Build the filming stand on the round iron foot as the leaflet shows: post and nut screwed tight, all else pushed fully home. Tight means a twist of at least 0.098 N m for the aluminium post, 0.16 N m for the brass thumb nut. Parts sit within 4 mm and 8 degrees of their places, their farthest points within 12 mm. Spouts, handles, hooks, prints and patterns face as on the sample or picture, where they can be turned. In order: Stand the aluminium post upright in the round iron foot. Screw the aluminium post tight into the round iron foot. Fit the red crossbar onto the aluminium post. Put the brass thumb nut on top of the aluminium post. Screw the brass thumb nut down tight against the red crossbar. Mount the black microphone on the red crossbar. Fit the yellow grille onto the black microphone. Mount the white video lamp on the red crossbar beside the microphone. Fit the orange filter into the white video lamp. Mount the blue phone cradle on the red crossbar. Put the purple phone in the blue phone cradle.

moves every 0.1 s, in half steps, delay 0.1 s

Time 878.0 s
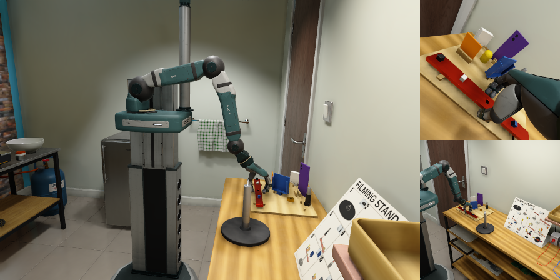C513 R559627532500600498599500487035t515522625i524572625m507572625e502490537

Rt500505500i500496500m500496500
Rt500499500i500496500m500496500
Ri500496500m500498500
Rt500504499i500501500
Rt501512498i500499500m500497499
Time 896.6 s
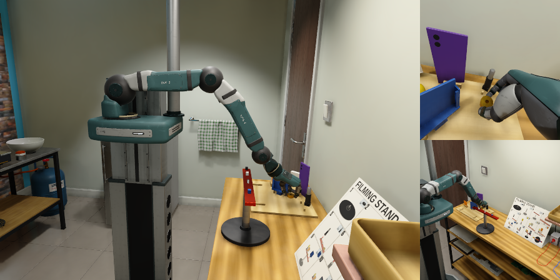C513 R588617506519591536588500453015t516525624i515565625m506544565e499497497

R445438420500514500500t501509498i501491498m500500499
R440440417500514500500t501510498i501491498m500500498
R436442419499516502500t501511497i501489497
R432442421500516503500t501510498
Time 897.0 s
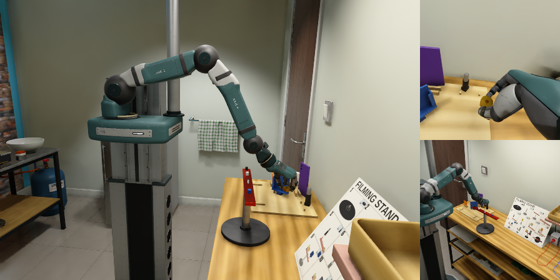C513 R578606491523591534583499445014t516526624i515565625m506545564e495484490

R430442424499516502500
R427442427500516500500
R425442427500516500500
R422440430499516502500
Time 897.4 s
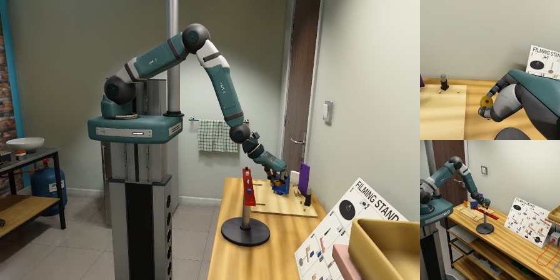C513 R561592473527591531575500434014t516525624i515565625m506545563e483465481

R420438434500516503500
R418440440502518501500
R415442443500518500500
R425466453499514502500
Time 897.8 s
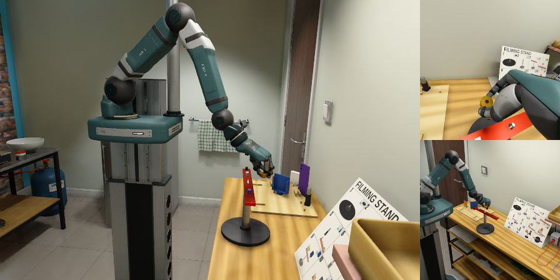C513 R546580461530591528568500426014t516525624i515565625m506545563e473454478

R441498462499512502500
R465510476
R487506490
Rt501509498i502491498m500501499
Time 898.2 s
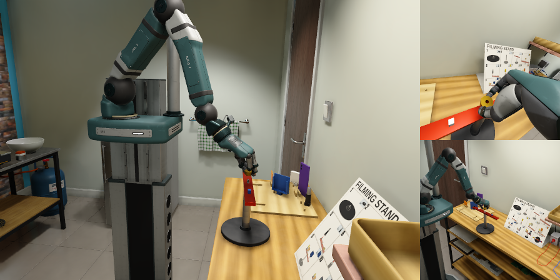C513 R534577454532591525561500421014t516525624i515565625m506545563e466449475

Rt500506499i501495499
Rt500505499m500500501
Ri500495499m500499503
Rt501505499
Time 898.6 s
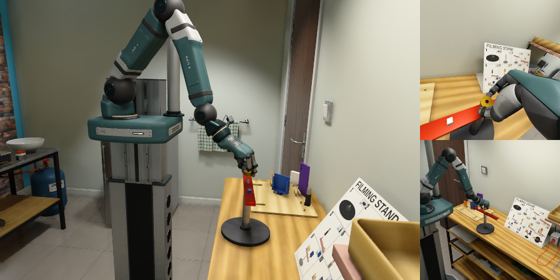C513 R534577453532591525561500421015t515525624i515565625m506545563e466449475

Rm500499502
hold
hold
R500506500
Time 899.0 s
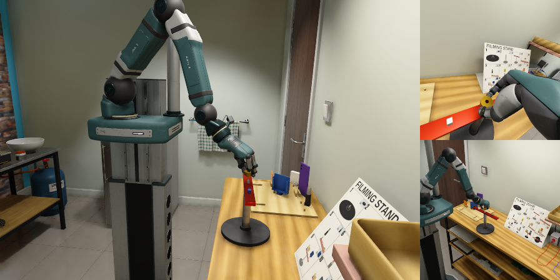C513 R534577453532591525561500421014t516525624i515566626m506544566e466449475

R499514502500502497500
R499518502
R499518502
R500516500
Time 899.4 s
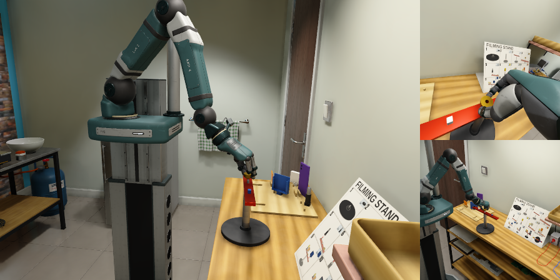C513 R534580453534591524561499421014t516525624i515566626m506544566e468451474

R500514500
hold
hold
Ri501494498m500500501
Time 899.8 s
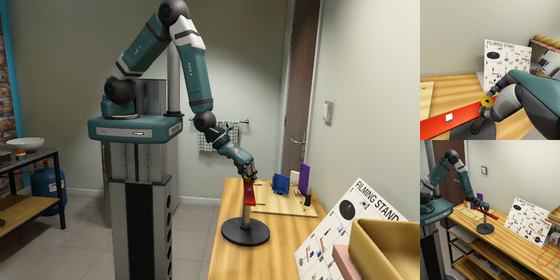C513 R534582453534591524561499421014t516526624i515566626m506544566e470453473

R499502502500500500500t500504499
Rt500503500i501496499
Rt500501500i500499500
Rt500499500i500501500m500500499
R500500500t500496500i500503500
Rt500494500i500505500
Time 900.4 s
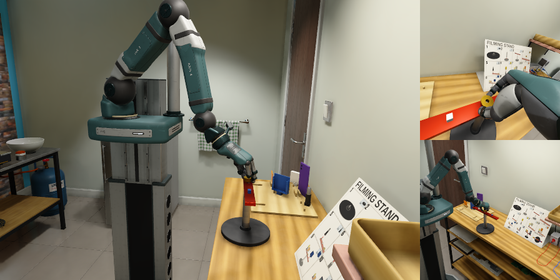C513 R534583454534591525561499421016t516525624i515568625m507544566e470453473

Rt500491500i500512500m500500504
Rt500494500i500508500m500500506
Rm500500506
Rm500500504
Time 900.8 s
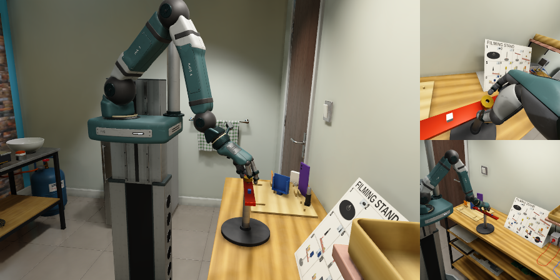C513 R534583454534591525561499421028t516517624i515578625m507543570e470453473

Rm500500503
Rt499500500
hold
R500494500497498500500
R503472500491488506500
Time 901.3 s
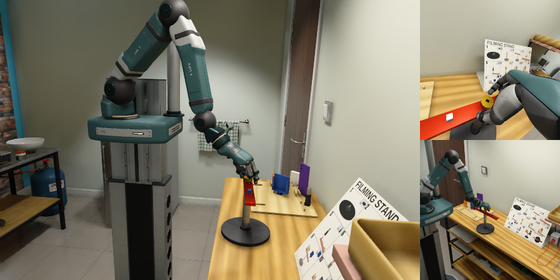C513 R534583453534591524561499421029t515516624i515578625m506543574e470453473

R507452500482474517500
R513458503467450530500
R518476503455428539500
R520486503453418542500
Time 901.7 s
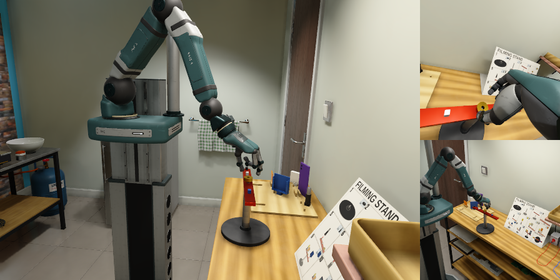C513 R535575453513598513580497441029t515516624i515578625m506543574e464448476

R519488505454414540500
R515488507457410540500
R514490505458408538500
R511490506462408536500
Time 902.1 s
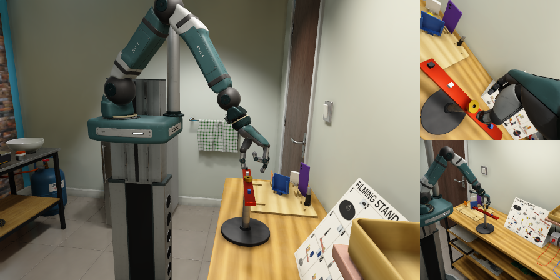C513 R537573453485597478599515500029t515516624i515578625m506543574e465448479

R509492504464406533500
R508492503467404533500
R505492504470402533500
R503490500474402531500
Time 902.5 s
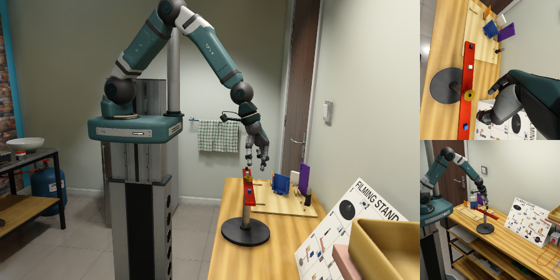C513 R540570452491583445571545555029t515516624i515578625m506543574e468449481

R501490496477402530500
R499490494481400528500
R502488491484398528500
R501488488488396526500
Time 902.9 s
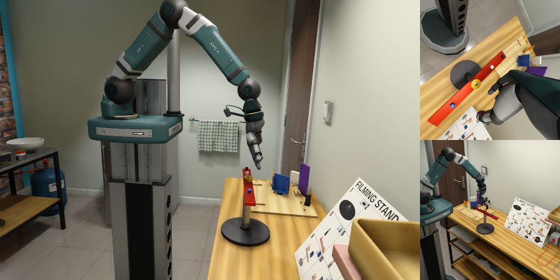C513 R541568451520574435507565576029t515516624i515578625m506543574e469450482

R501486486492398527500
R503484482496398525500
R503486482500404523500
R501490488502438514500
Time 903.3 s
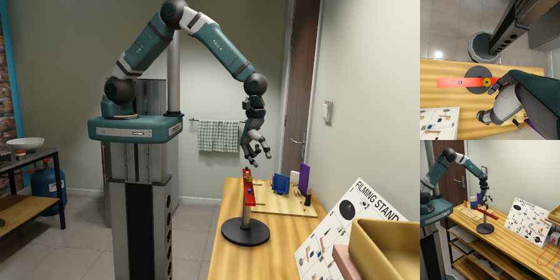C513 R543565449548577458443563553029t515516624i515578625m506543574e470451480

R501496496
hold
R500500500500500500500
R500500500
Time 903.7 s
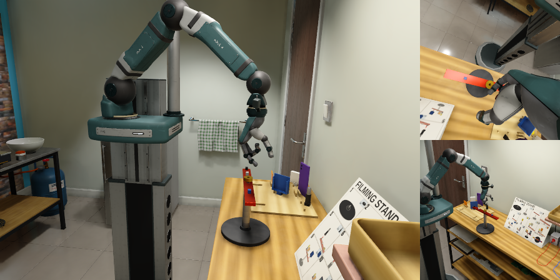C513 R543564448551580468432560542029t515516624i515578625m506543574e470452479

hold
Rt500497501i501504501m499500505
Rt500488501i503513501m499505522
Rt500479500i505521500m498527543
Rt501476498i506520499m499552543
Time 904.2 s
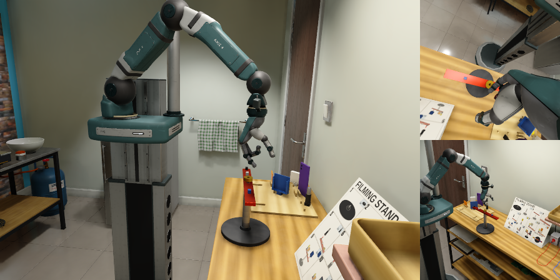C513 R543564448551580468432560542042t515509625i517587627m506545590e470452479

Ri506513499m499554526
Ri504507498m503534506
Rt500497499m502517500
hold
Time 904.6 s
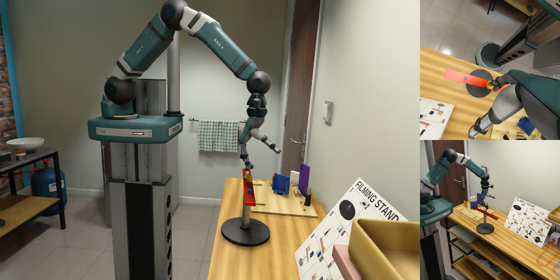C513 R543564448551580468432560542096t516489623i524603625m505601625e470452479

hold
R500514500
R500532500
R498536499
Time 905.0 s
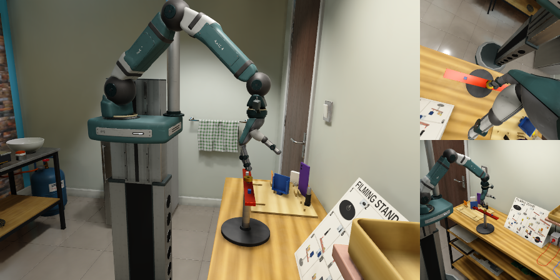C513 R543566448551580468432560542096t515488623i524601626m506606626e471453479

R498528499500502500500
R492518494500534500500
R484508485500578500500
R480506480498604499500
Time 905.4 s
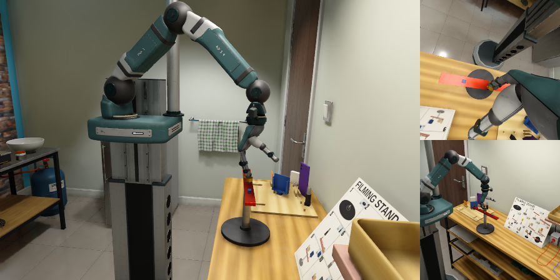C513 R541571447544580460440560553096t515488623i524601626m506603626e473455478

R475506481498612499500m500505499
R470506487498614499500
R466506494500614500500m500506500
R468506503500614500500
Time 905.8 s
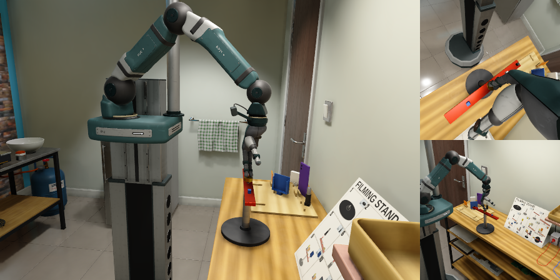C513 R534571444502580440497560580096t515488623i524601626m506603625e474456476

R468506509500614500500m501507500
R472506514500614500500
R474506518500614500500m501508499
R479506524500614500500m501509499
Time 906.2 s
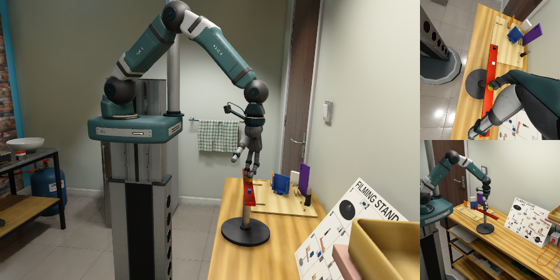C513 R527571447457580458558560555096t515488623i524601626m506603625e472455475

R483506529502614501500m501509499
R490506530502614501500m501510499
R496506532503614502500
R503506532502614504500
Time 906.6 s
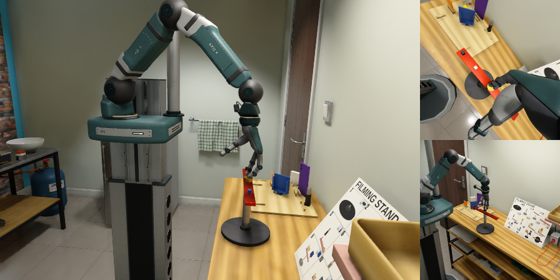C513 R524571454441581503581559494096t515488623i524601626m506605625e470453475

R509508532502614504500m501509499
R515508529503612502500
R519508525503612502500
R525508519502614504500m502509499
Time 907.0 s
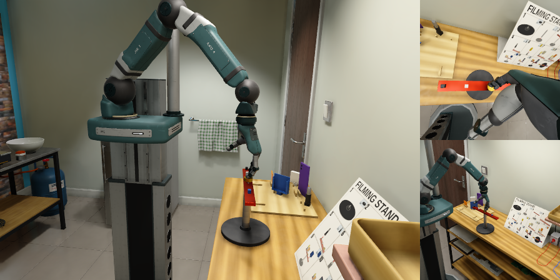C513 R527571462464581546551559437096t515488623i524601626m505606625e469451476

R529510515502614504500
R531510506502614501500
R532510501502612501500m503508499
R531510496502612501500
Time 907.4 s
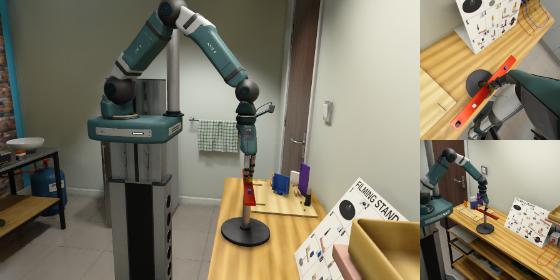C513 R535571464511580559488560421096t515488623i524601626m506606625e469451478

R530510487502614501500
R526510482502614501500
R523510477500612500500
R516510472498612499500
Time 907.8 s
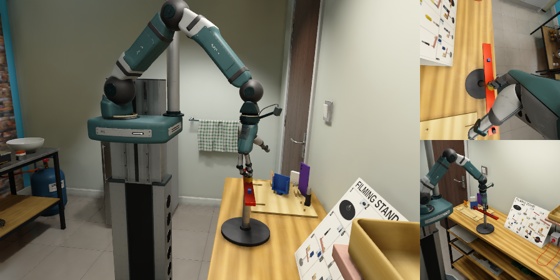C513 R542571460550580533433560456096t515488623i524601626m507607625e471452479

R510510470498612499500
R507496478500580497500
R504478491500534497500
R501476506500476497500
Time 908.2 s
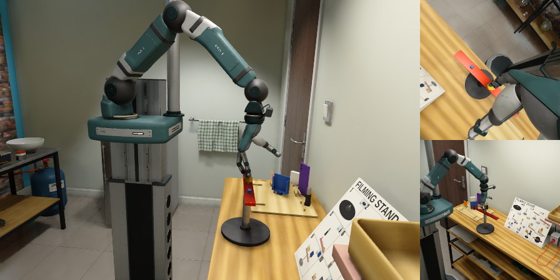C513 R544570453559581496420559506096t515488623i524601626m508612625e472454479

R496484522500424497500m499496501
R491494528500396497500m498493501
R488500529500388500500
R483500525500388500500m499497500
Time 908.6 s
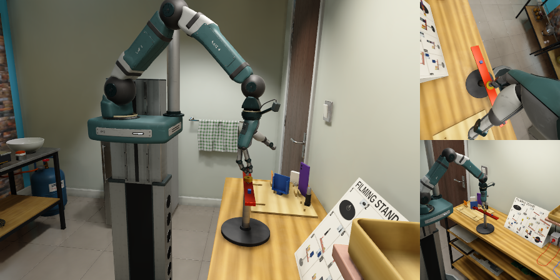C513 R543567459553580528429560463096t515488623i524602626m507609625e470451479

R476502522500388500500
R471502515500388500500m500499500
R469502511500388500500
R468502503500388500500
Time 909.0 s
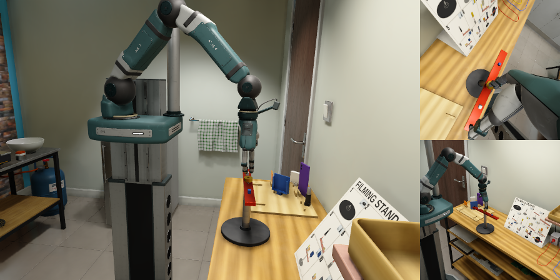C513 R536567464515580558480560423096t515488623i524602626m506607625e468450479

R468502496500388500500
R470502490500388500500
R473502487500386500500
R476502479500386500500
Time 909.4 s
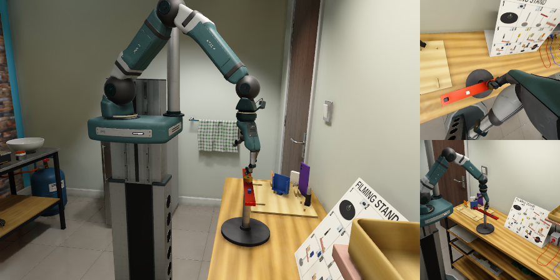C513 R528568463467580550543560433096t515488623i524602626m506607625e467450478

R479502474500388500500
R486502472500388500500
R493502470500388500500
R499502469500388500500
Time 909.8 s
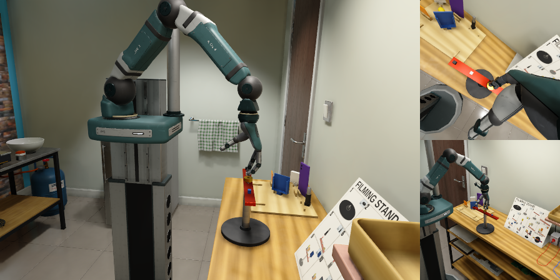C513 R523568456441580509579560487096t515488623i524602626m506607625e468451476

R504502468500388500500
R512502471500388500500
R517502475500388500500
R523502480500388500500
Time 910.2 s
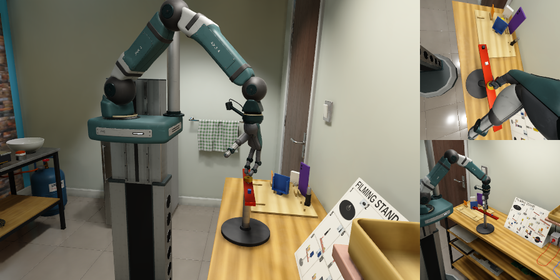C513 R525569447453580463563560549096t515488623i524602626m506607625e470453475

R526502482500388500500
R529502489500388500500
R531502496500388500500
R530502503500386500500
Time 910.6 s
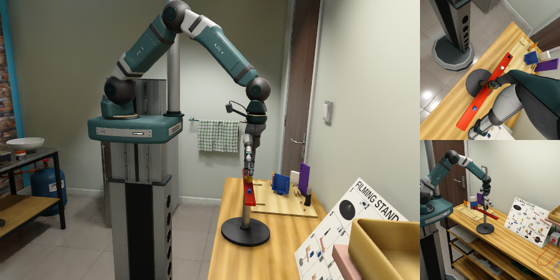C513 R534569443502580440498560580096t515488623i524602626m506607625e473455476

R531502509500386500500
R528502516500388500500
R523502520500390500500
R515500517500422500500
